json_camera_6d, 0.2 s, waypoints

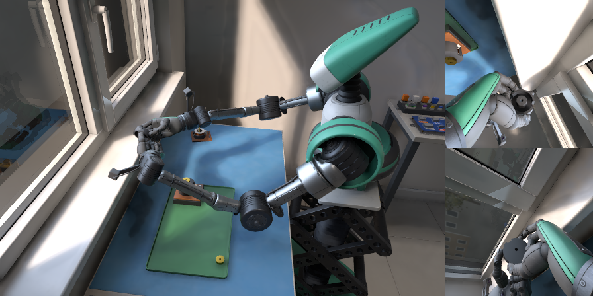R -259 -49 1047, -48 43 -77, -86 -5 50, 35, tips 15 12 124, 15 80 125, 6 44 69, -10 40 61, -21 39 55. L -260 -40 1036, -27 -82 50, 1 -53 -85, 34, tips 15 -14 124, 15 -82 125, 6 -45 63, -10 -42 56, -22 -42 51. Base. Camera 835, 4 -81 -58
{"right": {"position": [-0.259, -0.049, 1.047], "rotation": [-0.174, -0.903, -0.392, -0.862, -0.053, 0.505], "gripper": 0.035, "thumb": [0.015, 0.012, 0.124], "index": [0.015, 0.080, 0.125], "middle": [0.006, 0.044, 0.069], "ring": [-0.010, 0.040, 0.061], "little": [-0.021, 0.039, 0.055]}, "left": {"position": [-0.260, -0.040, 1.036], "rotation": [-0.963, 0.225, -0.150, 0.010, -0.526, -0.851], "gripper": 0.034, "thumb": [0.015, -0.014, 0.124], "index": [0.015, -0.082, 0.125], "middle": [0.006, -0.045, 0.063], "ring": [-0.010, -0.042, 0.056], "little": [-0.022, -0.042, 0.051]}, "base": [0.000, 0.000, 0.000]}

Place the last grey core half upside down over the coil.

{"right": {"position": [-0.259, -0.049, 1.047], "rotation": [-0.174, -0.903, -0.392, -0.862, -0.053, 0.505], "gripper": 0.020, "thumb": [0.016, 0.027, 0.122], "index": [0.016, 0.064, 0.123], "middle": [0.006, 0.044, 0.066], "ring": [-0.010, 0.040, 0.059], "little": [-0.021, 0.039, 0.054]}, "left": {"position": [-0.260, -0.040, 1.036], "rotation": [-0.963, 0.224, -0.150, 0.011, -0.525, -0.851], "gripper": 0.019, "thumb": [0.015, -0.017, 0.124], "index": [0.015, -0.079, 0.125], "middle": [0.006, -0.045, 0.063], "ring": [-0.010, -0.043, 0.056], "little": [-0.022, -0.042, 0.051]}, "base": [0.000, 0.000, 0.000]}
